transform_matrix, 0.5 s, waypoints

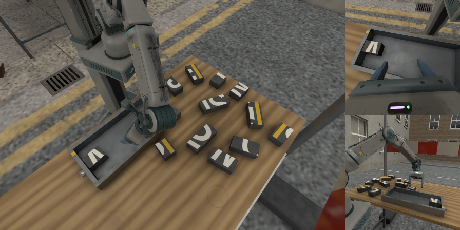R 410 -387 106, -62 -3 -78, -5 100 0, 82. Base. Camera 715 -597 698, -28 48 -83, 88 47 -2
matrix: -0.780 -0.047 -0.624 0.410 -0.037 0.999 -0.029 -0.387 0.624 0.001 -0.781 0.106; gripper: 0.082
base: 0.000 0.000 0.000

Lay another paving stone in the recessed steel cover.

matrix: -0.704 -0.419 -0.574 0.514 -0.329 0.908 -0.260 -0.232 0.630 0.006 -0.777 0.107
